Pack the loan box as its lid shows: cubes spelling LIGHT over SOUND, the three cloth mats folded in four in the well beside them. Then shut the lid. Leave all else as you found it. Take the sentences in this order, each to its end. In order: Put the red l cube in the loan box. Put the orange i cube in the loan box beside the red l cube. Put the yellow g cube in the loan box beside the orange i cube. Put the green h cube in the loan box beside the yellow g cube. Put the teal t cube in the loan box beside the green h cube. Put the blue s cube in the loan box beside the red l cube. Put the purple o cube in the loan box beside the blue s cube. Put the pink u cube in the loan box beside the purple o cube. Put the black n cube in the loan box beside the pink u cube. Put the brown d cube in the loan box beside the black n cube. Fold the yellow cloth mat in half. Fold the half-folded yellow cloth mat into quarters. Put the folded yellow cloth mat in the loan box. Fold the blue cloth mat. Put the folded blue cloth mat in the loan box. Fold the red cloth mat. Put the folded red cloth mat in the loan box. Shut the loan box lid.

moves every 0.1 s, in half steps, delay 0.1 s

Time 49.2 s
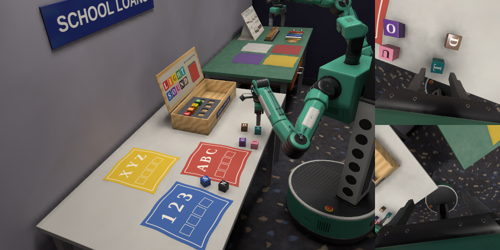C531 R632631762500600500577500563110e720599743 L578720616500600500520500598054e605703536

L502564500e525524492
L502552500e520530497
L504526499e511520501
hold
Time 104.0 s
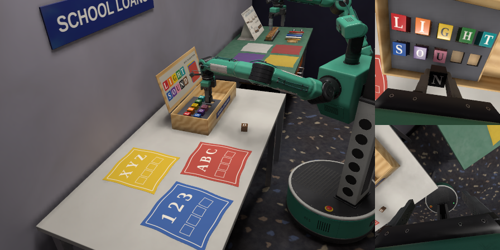C531 R632631762500600500577500563110e721598743 L514702661500600499542501591034e574636587

L499528564
L500544541
L500552527
L503536512
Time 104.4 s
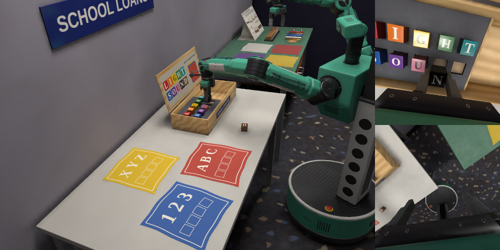C531 R632631762500600500577500563110e721598743 L513710673500600500541500591034e571635600

L503512505
hold
hold
hold
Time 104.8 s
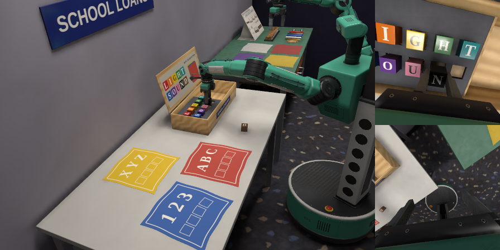C531 R632631761500600500577500563110e721598743 L513713675500600500541500591034e569637602

hold
L502508500
L502518500
L502524500
L502522500
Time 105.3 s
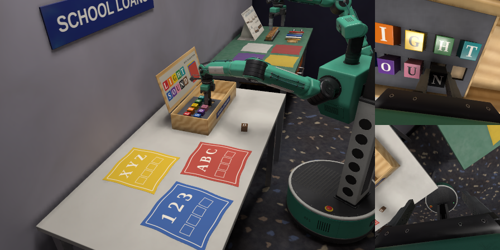C531 R632631761500600500577500563110e721598743 L513715675500600500541500591034e569638602

L502514500
hold
hold
hold
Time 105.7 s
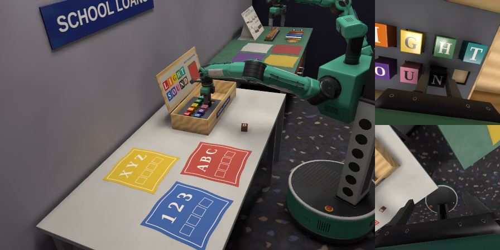C531 R632631761500600500577500563110e721598743 L513719675500600500541500591034e568639603

hold
L504496499500500500510
L504496499500500500508
hold
L502498500
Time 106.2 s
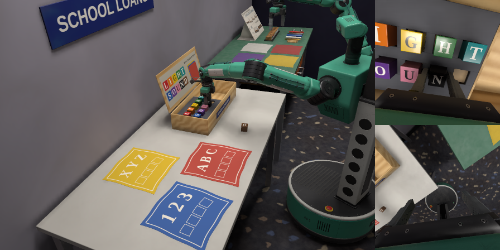C531 R632631761500600500577500563110e721598743 L513719675500600500541500591043e568639603

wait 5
L504496499
hold
hold
hold
L502456500
L502420500
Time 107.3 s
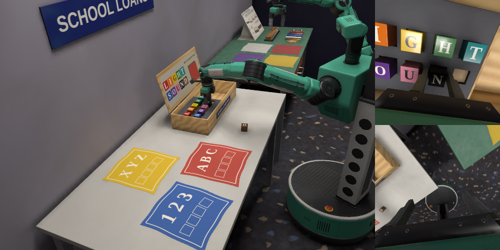C531 R632631761500600500577500563110e721598743 L513719675500600500541500591042e568639603

L504434501
L506476500
hold
hold
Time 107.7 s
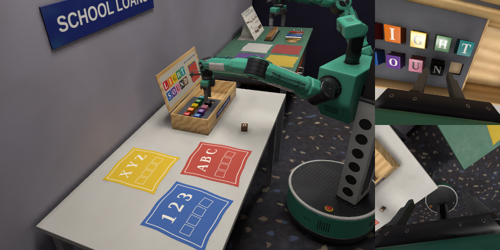C531 R633631761500600500577500563110e721598743 L513708675500600500541500591042e570635602

L502498500
hold
L516488488500502500512
L535472467500504500500
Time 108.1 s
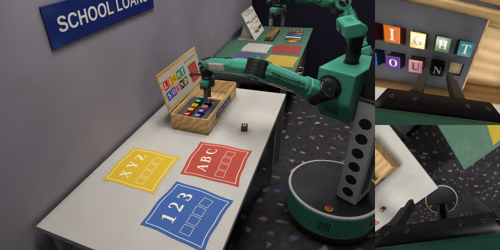C531 R632631761500600500577500563110e721598743 L513708675500600500541500591042e570635602

L548468453500512500500e520490441
L548478453500524500500
L542490461498534500500
L536496464498536500500
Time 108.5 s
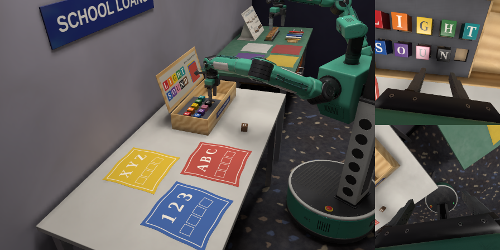C531 R632631761500600500577500563110e721599743 L521703667500600501550500587054e574634590

L536498464500538500500
L538498464500538500500
L538498464500536498500
L538498464500536498500
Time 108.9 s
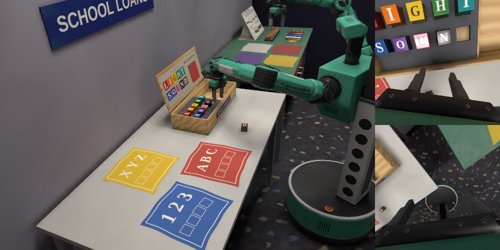C531 R632631761500600500577500563110e721599743 L528703659499600501571500570054e576639579

L538496464500536500500
L538496464498536500500
L538498464498536500500
L539498466500536500500
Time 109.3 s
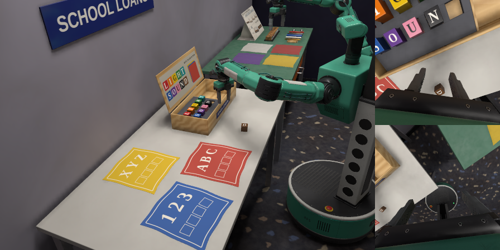C531 R632631761500600500577500563110e721599743 L536703652500600501587500549054e578648568

L536498464500536498500
L536498464498536499500
L535498467498534500500e503566472
L532498471500530500500e507550478
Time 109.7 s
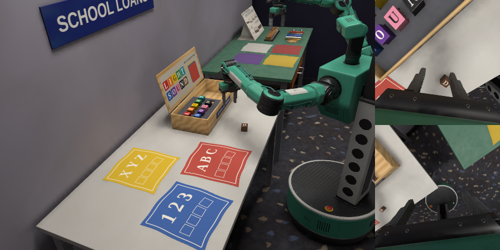C531 R632631761500600500577500563110e721599743 L544703644500600500597500524054e579662559

L529498474500526500500e515514478
L530498470498528500500e528474472
L536496464498532500500
L538502464500534498500
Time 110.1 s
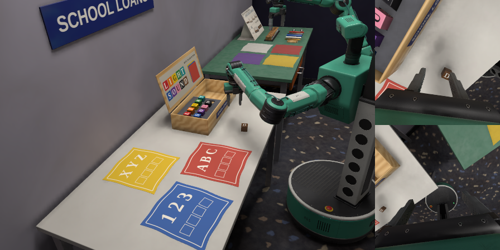C531 R632631762500600500577500563110e721599743 L549703639499600501600501502054e583666554

L536510464500534498500
L531526468500524500500
L528544472500512500500
L529560474
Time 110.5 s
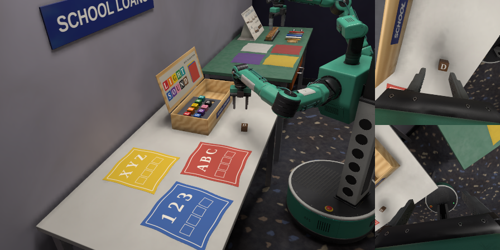C531 R632631761500600500577500563110e721599743 L557706632500600500598500479054e594655546

L527566477
L520548483
L510520491
hold
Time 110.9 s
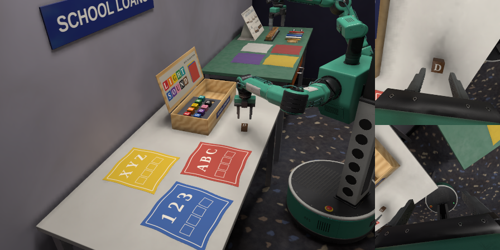C531 R632631761500600500577500563110e721599743 L562719627500600500598500478054e600651543

hold
L502502500
L502524500
L502550500
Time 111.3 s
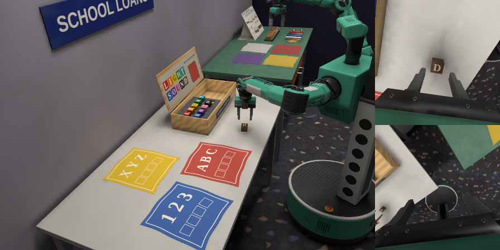C531 R632631761500600500577500563110e721599743 L562720627500600500598500478054e600651543

L502562500
L502558500
L502536500
hold
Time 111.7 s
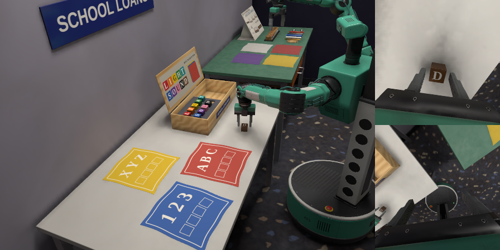C531 R632631761500600500577500563110e721599743 L561732627500600500598500478054e597652544

hold
hold
L502498500500500500492
hold
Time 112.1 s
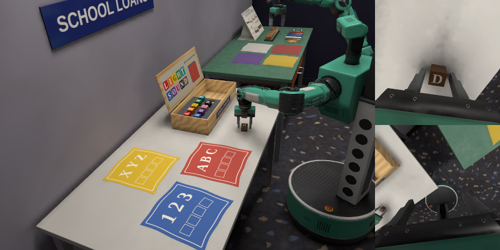C531 R632631761500600500577500563110e721599743 L562733627500600500598500478054e597653544

L502498500500500500492
hold
L504498499500500500492
hold
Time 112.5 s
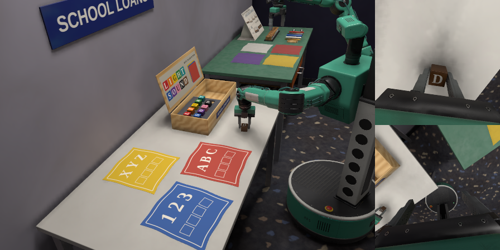C531 R632631761500600500577500563110e721599743 L561733627500600500598500478040e597653544

L502498500500500500492
hold
L502498500500500502492
hold
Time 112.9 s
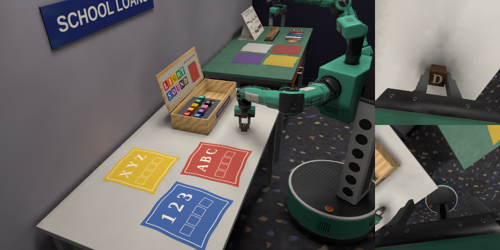C531 R632631761500600500577500563110e721599743 L561733627500600500598500478034e597653544

hold
hold
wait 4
L499458502
L496420507500498500500
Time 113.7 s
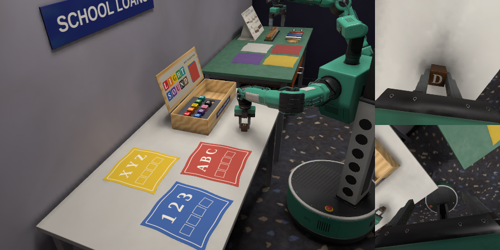C531 R632631761500600500577500563110e721599743 L561733627500600500598500478034e597652544

L485408524500488500500
L474422544500476500500
L461434559500468500500
L456442564500468500500
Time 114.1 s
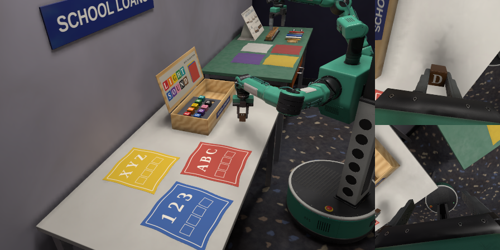C531 R633631761500600500577500563110e721599743 L558717631499600500599501486034e594655546

L467456551500474500500
L480470534500480500500
L485476524500484500500e451606551
L487480524500486500500e455598561
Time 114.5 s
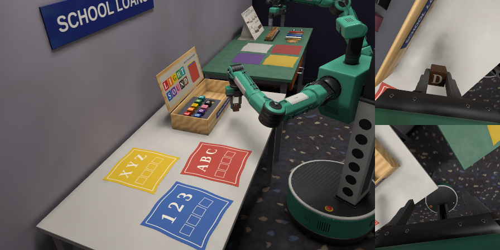C531 R632632762500600500577500563110e721599743 L550707642500600500600500506034e580674556

L485482524498488500500e464562554
L484482527499486502500e472522544
L483480531500482502500e477502539
L482482533500478502500e477492539
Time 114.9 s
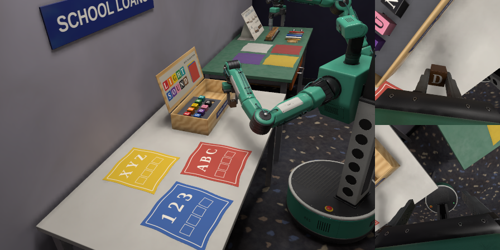C531 R632631762500600500577500563110e721599743 L547704647500600500599500516034e572687567

L477486539500474500500e477490541
L474492544500470500500e475494549
L472496546500466502500e477496549
L472498546500464502500e479498548
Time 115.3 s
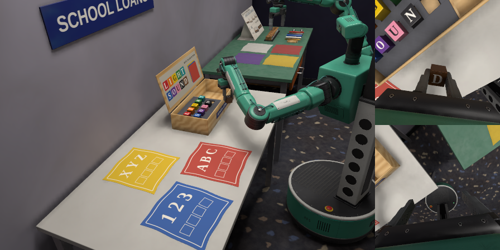C531 R632631761500600500577500563110e721598743 L541701655501600500594500534034e567686576

L472496546500462502500e481500548
L470496547500464502500e481500554
L470496547500464502500e482500554
L470498547500464502500e485496549
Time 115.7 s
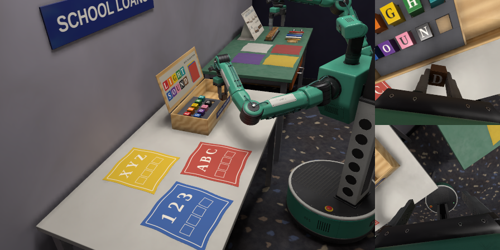C531 R632631761500600500577500563110e721599743 L534701665500600500581500558034e563685586

L472498546502464500500e486490551
L472496546502464500500e487484548
L472496546500464502500e489482546
Re494504501 L470498547500464502500e491478548
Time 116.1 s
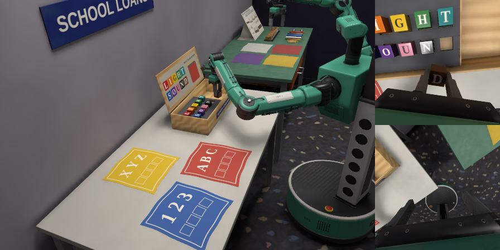C531 R632631762500600500577500563110e721599743 L527702675501600500563500578034e560683596

L474506544500468502500e494480543
L478520534500476502500e496488532
L484536527500486502500e496502526
L487552522e497514519
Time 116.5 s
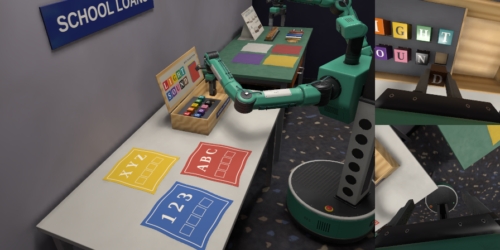C531 R632631762500600500577500563110e721599743 L521704684500600500543500590034e558679605

L492550516
L498528507
hold
hold
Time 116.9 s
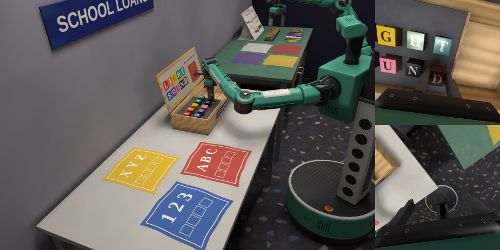C531 R632631762500600500577500563110e721598743 L519713687500600500541500591034e558682607

hold
hold
L502508500
L504518499
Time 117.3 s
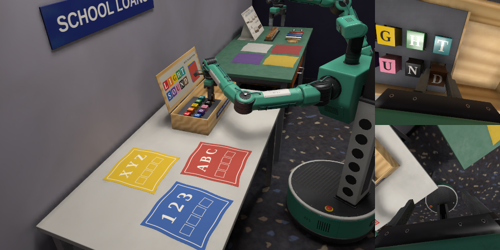C531 R632631761500600500577500563110e721598743 L519713687500600500541500591034e558682606

L504522499
L502520500
L502514500
hold
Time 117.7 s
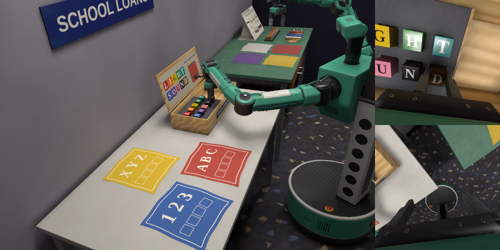C531 R632631761500600500577500563110e721598743 L519718687500600500541500591034e558684606

hold
L504498501500500500510
L504498501500500500508
hold
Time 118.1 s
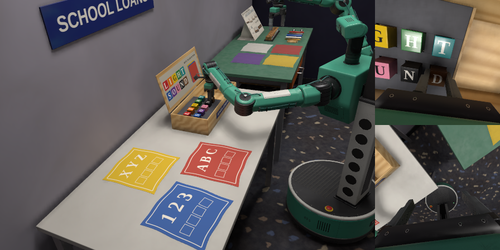C531 R632631761500600500577500563110e721598743 L519719687500600500541500591040e558684605

L502496500
hold
hold
hold
L504456499
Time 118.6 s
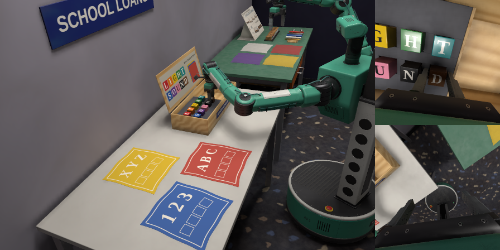C531 R632631761500600500577500563110e721598743 L519719687500600500541500591042e558684605

L508416498
L519402493e500464508
L532408488e501450498
L545414483e506442482
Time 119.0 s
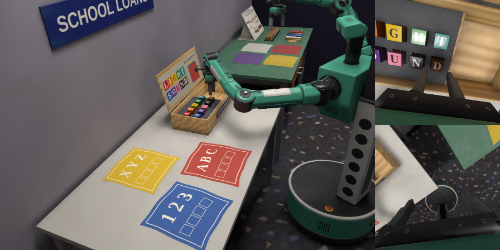C531 R632631762500600500577500563110e721598743 L521703687500600500541500591042e558679607

L556420478e508446475
L560422477e510446475
L562420476e513440476
L560420477e515438478
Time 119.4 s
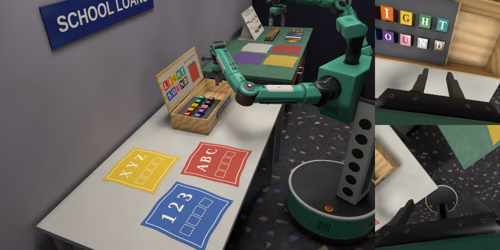C531 R632631761500600500577500563110e721599743 L532686683499600500541500591042e560667601

L558424477e517442479
L538452486e512462489
hold
hold
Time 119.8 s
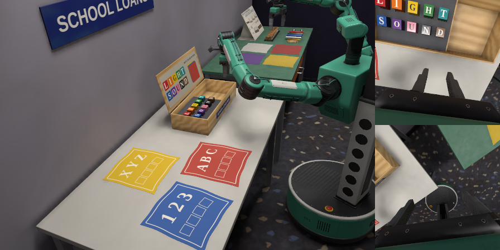C531 R633631761500600500577500563110e721599743 L542674679499600500541500591042e563656596

hold
hold
B500503501
B501508502
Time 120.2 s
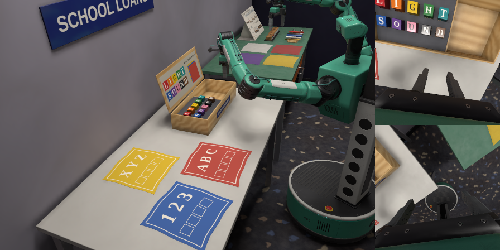C531 R632631761500600500577500563110e721599743 L541674679500600500541500591042e563656596

B501514504
B501520507
B502526509
B502531510
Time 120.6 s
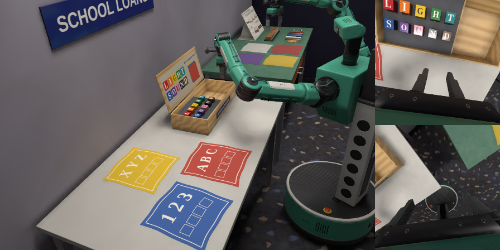C531 R625631756500600500576500564110e715599740 L535674672500600500540500592042e560656591

B502536512
B502541514
B503546515
B503552517
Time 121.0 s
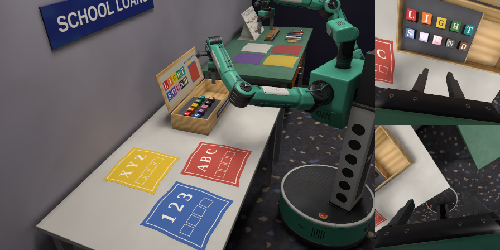C531 R608631743500600500574500567110e700599731 L522674656500600500536500593042e550656577

B503556519
B503558520
B504563521
B504566522
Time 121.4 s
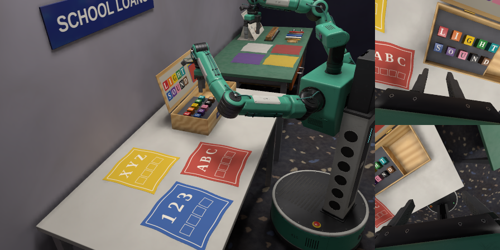C531 R583631723500600500570500571110e676599716 L502674631500600500531500595042e535656554

B504568523
B504571524
B504573524
B504575525
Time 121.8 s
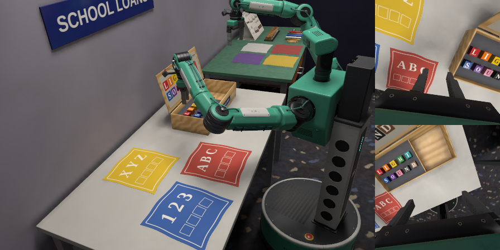C531 R555631696500600500565500576110e649599696 L480674598500600500524500597042e518656525

B504574525
B504576525
B504576525
B503574525
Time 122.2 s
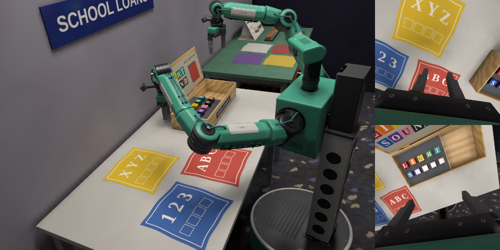C531 R526631664500600500559500580110e620598671 L458674562500600500517500598042e502656491

B503575525
B504572524
B504570523
B504568523
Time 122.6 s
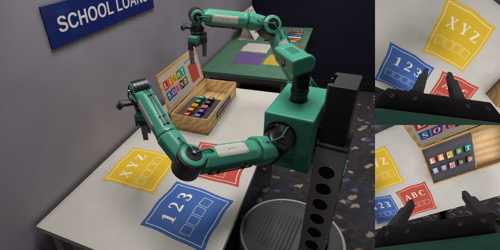C531 R500631630500600500553500585110e593598645 L440675523500600500510500600042e489656456

B503566522
B503561521
B503559520
B504556518
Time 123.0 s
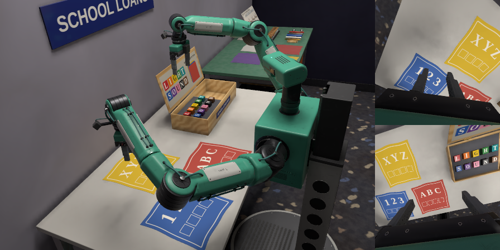C531 R479631600500600500548500588110e571598620 L427674490500600500504500600042e479656425

B503551517
B503546515
B502541514
B502536512
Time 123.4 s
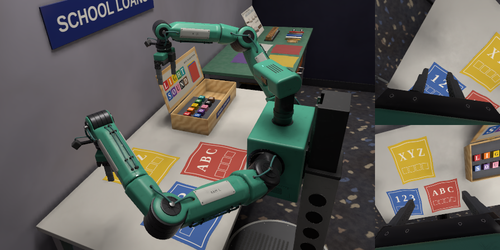C531 R465631576500600500543500590110e555599599 L417675463500600500499500600042e473656400

B502532511
B502526508
B502520507
B501513505
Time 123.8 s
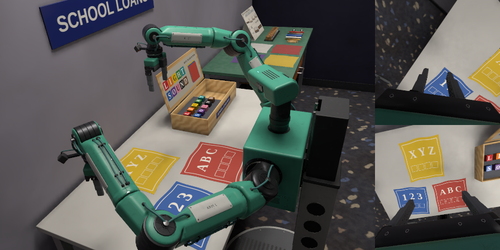C531 R457631561500600500541500591110e545598586 L413675447500600500496500600042e470656384

B500508503
hold
hold
hold
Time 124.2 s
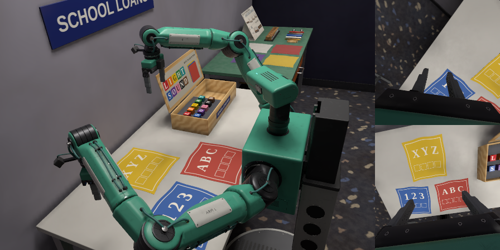C531 R455631558500600500540500592110e542598582 L412674443500600500495500600042e469656380

hold
L502498500
hold
hold
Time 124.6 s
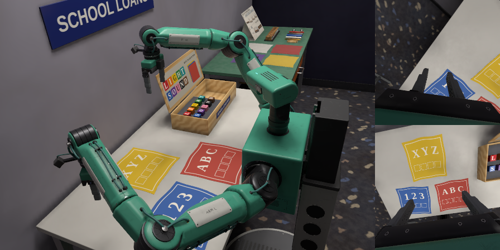C531 R455631558500600500540500592110e542599582 L412674443500600500495500600042e469656380

R494518510500512500460e484512512 L500506525500516500508e493486514
R484538518500524500460e477522522 L496514549500530500500e486480526
R477548524500530500460 L492518560500536500500e480484534
R479548524500530500463 L492518560500538500500
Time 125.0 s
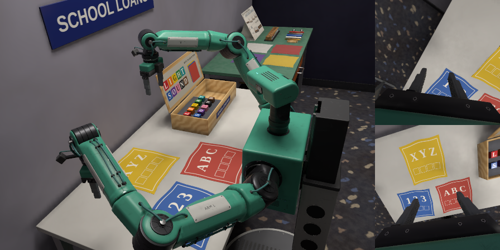C531 R452637560500600500550500587076e540600584 L411677450500600500509500600050e468654382

R482544517500530500500e479520515 L495516555500536500500
R482544519500530502500e475528523 L497516554500536500500
R481546521500530502500e476528520 L496516559500538502500
R479546522498530500500e474528519 L494516559500538502500
